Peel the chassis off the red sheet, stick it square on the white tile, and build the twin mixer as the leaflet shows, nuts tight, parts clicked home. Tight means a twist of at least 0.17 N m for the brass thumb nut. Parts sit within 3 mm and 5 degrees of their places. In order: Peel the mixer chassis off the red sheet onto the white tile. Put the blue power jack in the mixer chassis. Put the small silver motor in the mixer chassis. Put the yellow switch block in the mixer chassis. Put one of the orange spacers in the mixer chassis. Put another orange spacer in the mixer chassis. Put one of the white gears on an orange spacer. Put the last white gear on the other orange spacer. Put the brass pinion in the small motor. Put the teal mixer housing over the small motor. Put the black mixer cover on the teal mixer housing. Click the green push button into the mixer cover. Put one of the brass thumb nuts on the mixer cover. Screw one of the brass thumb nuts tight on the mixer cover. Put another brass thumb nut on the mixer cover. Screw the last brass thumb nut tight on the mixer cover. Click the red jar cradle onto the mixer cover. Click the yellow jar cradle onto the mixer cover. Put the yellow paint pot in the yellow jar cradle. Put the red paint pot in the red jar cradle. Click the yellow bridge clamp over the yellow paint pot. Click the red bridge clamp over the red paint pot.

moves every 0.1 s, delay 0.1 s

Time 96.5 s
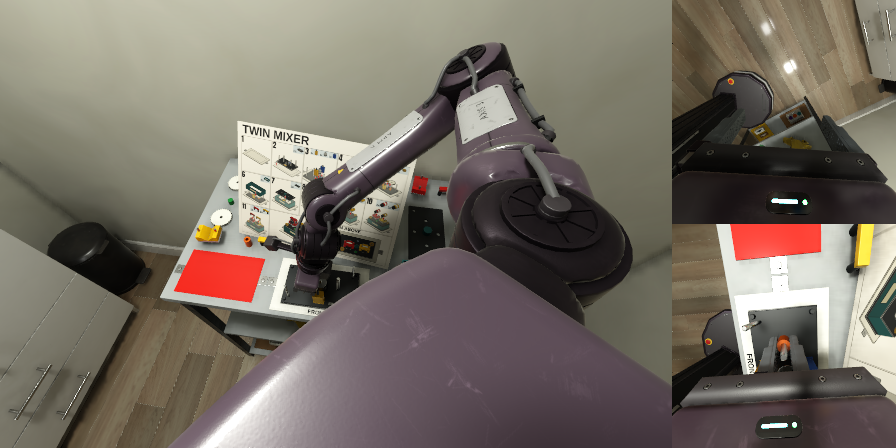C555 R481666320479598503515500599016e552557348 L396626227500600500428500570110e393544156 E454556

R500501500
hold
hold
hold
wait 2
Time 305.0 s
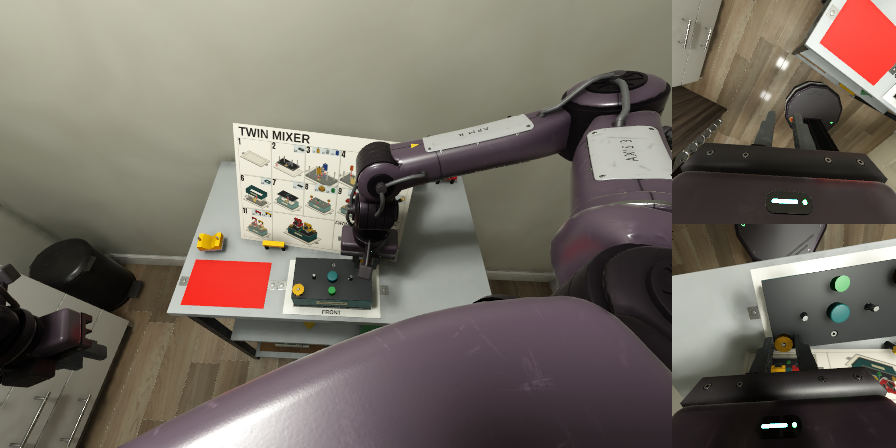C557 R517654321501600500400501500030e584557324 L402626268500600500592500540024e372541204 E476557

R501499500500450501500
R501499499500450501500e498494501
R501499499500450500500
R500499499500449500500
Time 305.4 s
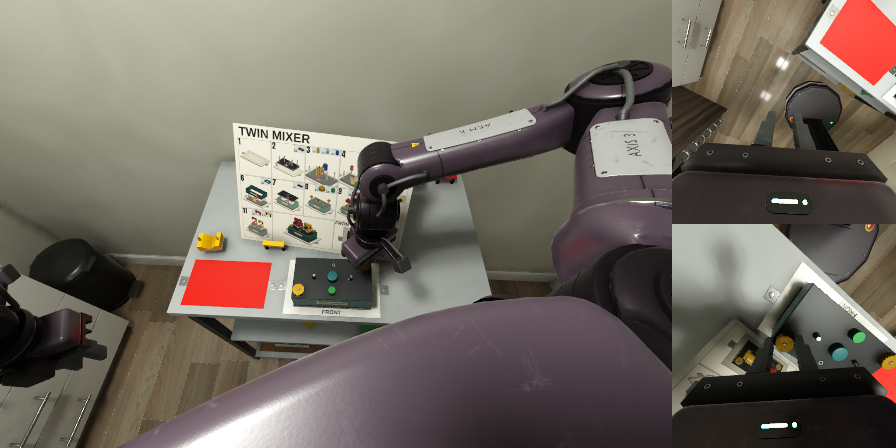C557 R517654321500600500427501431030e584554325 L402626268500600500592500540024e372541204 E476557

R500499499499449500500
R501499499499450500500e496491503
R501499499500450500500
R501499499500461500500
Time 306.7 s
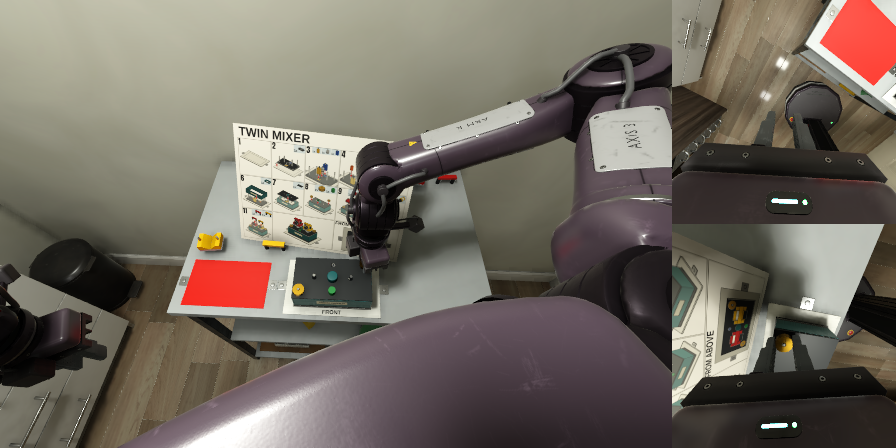C557 R517654321501600500522500402023e582550326 L402626268500600500592500540024e372541204 E476557

hold
hold
R501500500500504500500
R501502500500512500500
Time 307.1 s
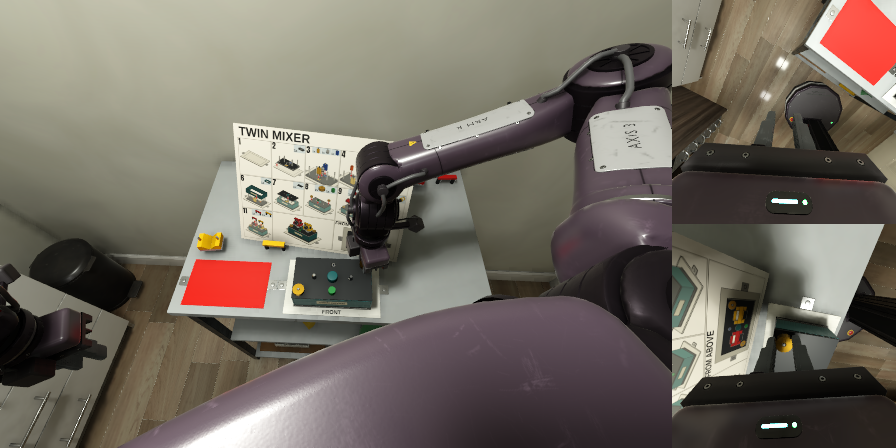C557 R517654321501600500522500402022e582550326 L402626268500600500592500540024e372541204 E476557

R501502500501526500500
R501502500501541500500
R501502500500550500500
R501502500500554500500e501506499
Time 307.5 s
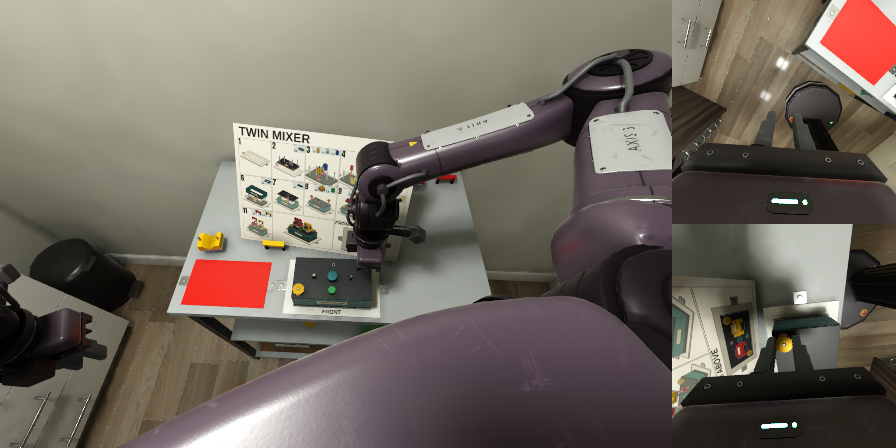C557 R517654322501600500484500401022e583552326 L402626268500600500592500540024e372541204 E476557

R501503500501555500500
R501503500501554500500
R501503500501554500500
R501503500500554500500e501506499
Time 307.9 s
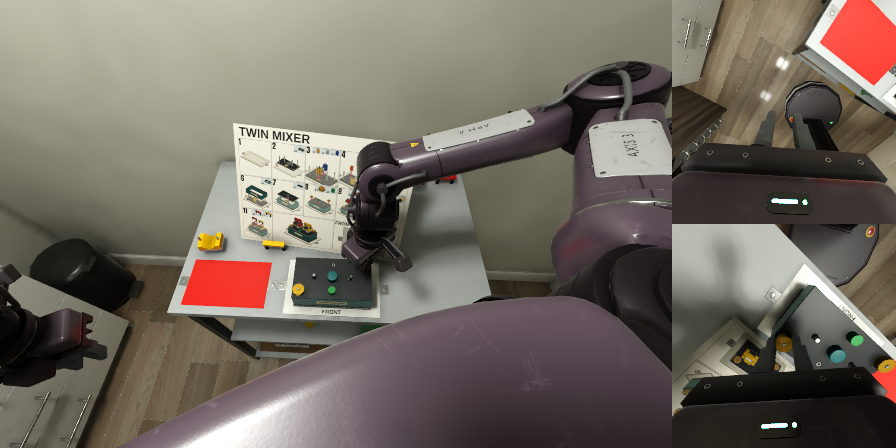C557 R517654322501600500418500443022e584555325 L402626268500600500592500540024e372541204 E476557

R501503500500554500500
R501503500501554500500
R501503500501554500500e501506499
R501503500500554500500
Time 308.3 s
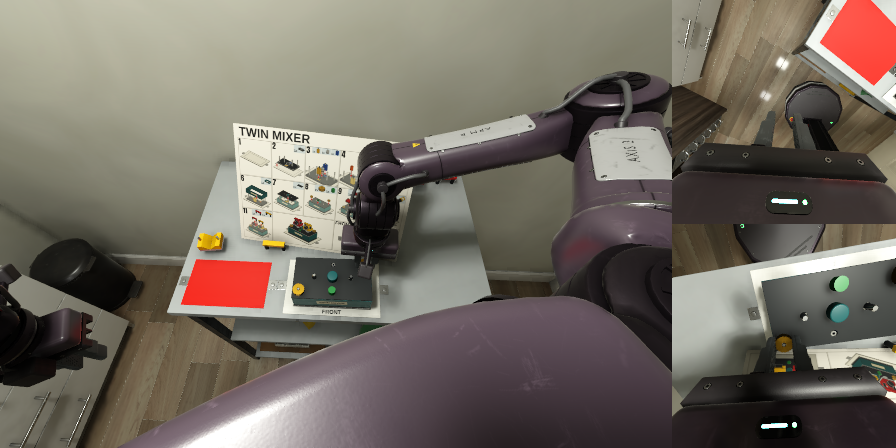C557 R517654322500600500402500521022e585557324 L402626268500600500592500540024e372541204 E476557

R501503500500554500500
R501503500500554500500e501505499
R501503500500546500500
R501503500500531500500
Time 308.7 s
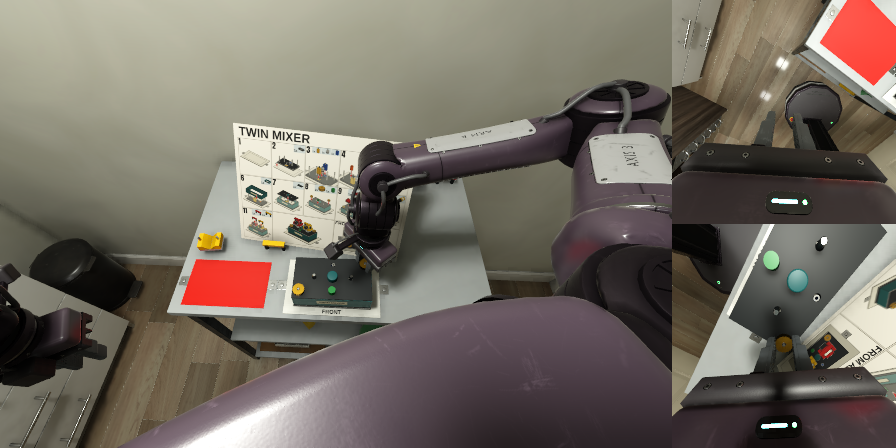C557 R517654322500600500448500586022e586559323 L402626268500600500592500540024e372541204 E476557

R501503500500522500500
R501503500501519500500
R501503500501518500500
R501503500500518500500
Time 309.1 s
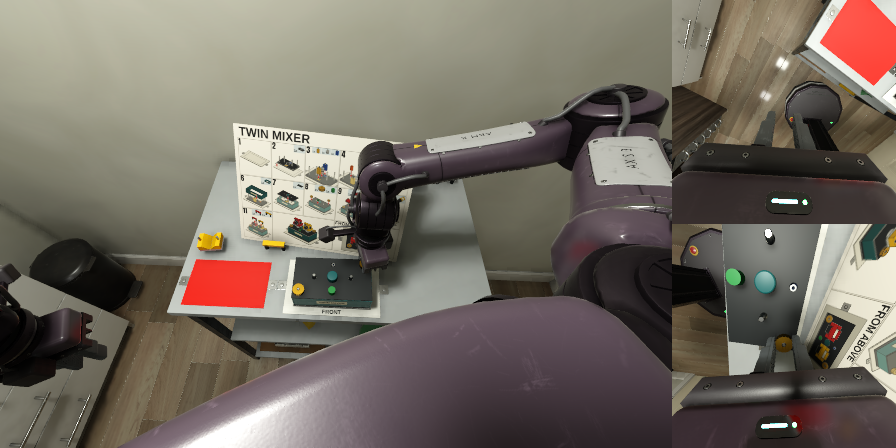C557 R517654322500600500483500599023e586560323 L402626268500600500592500540024e372541204 E476557

R501503500500519500500
R501503500500519500500e499500501
R501503500500518500500
R501503500500518500500
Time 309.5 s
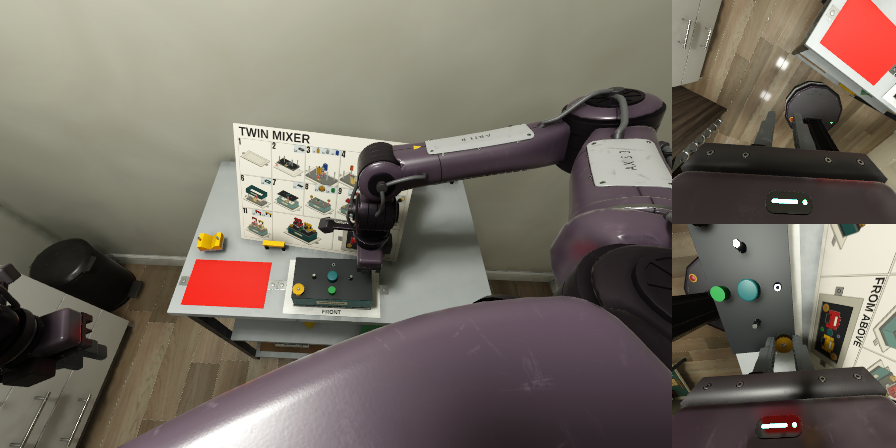C557 R517654322500600500509500600024e586561323 L402626268500600500592500540024e372541204 E476557

R501502500500518500505
R501502500500518500500
R501502500500518500500
R501502500501518501500
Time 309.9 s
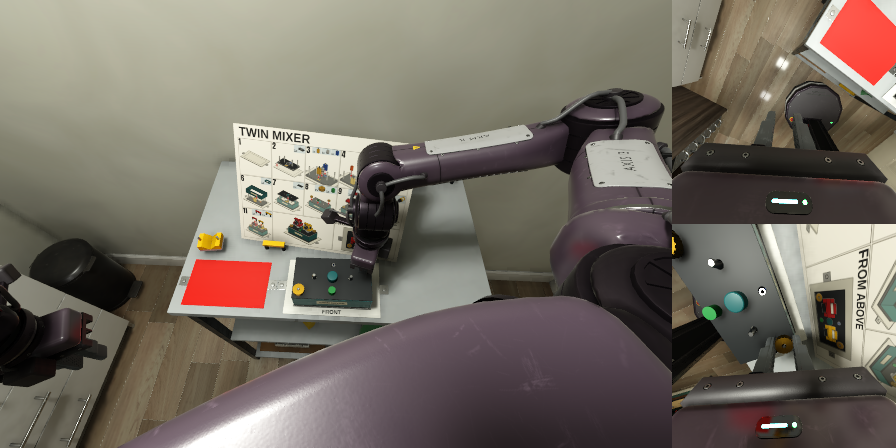C557 R517655322501600500535500594024e586562323 L402626268500600500592500540024e372541204 E476557

R501502500501513501500
R502502500500506500505
hold
hold
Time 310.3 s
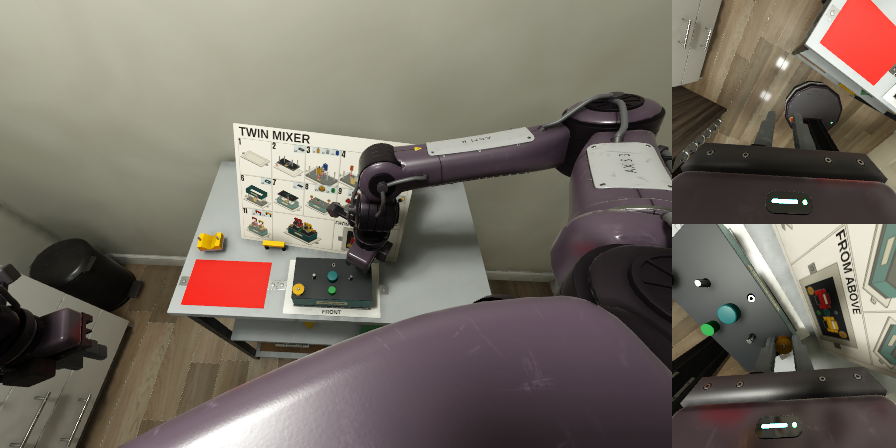C557 R517655322500600500552500586023e587562322 L402626268500600500592500540024e372541204 E476557

hold
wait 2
R502501499500507500500
R502502499500514500500
R501502500500516500500
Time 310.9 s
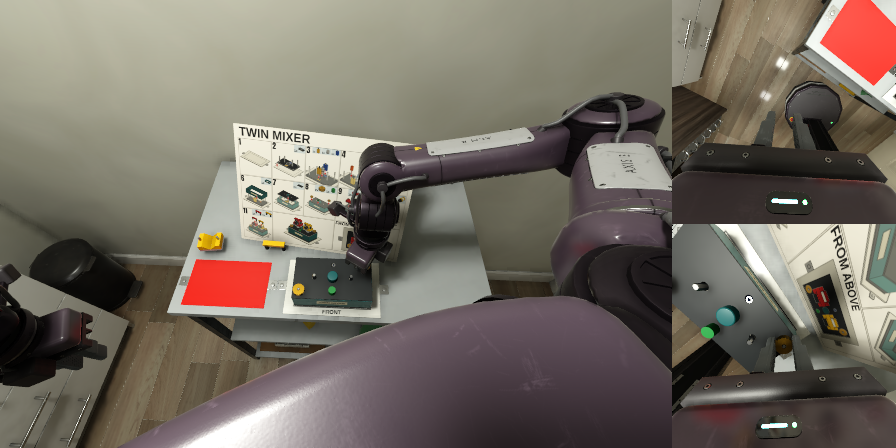C557 R517655322500600500557500582023e587562322 L402626268500600500592500540024e372541204 E476557

R501502500500517500500
R501502500501517500500e499500501
R501502500501517500500
R501502499500518500500
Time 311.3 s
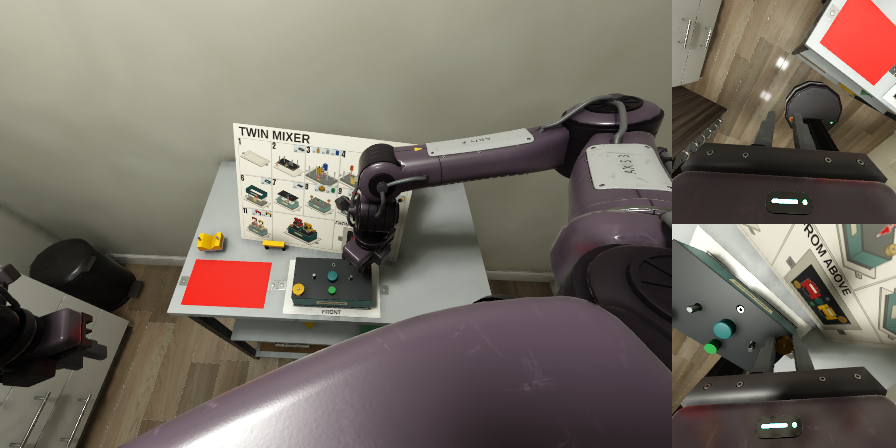C557 R517655322500600501575500566024e587563322 L402626268500600500592500540024e372541204 E476557

R502502499500516500500
R502501499500510500505
hold
hold
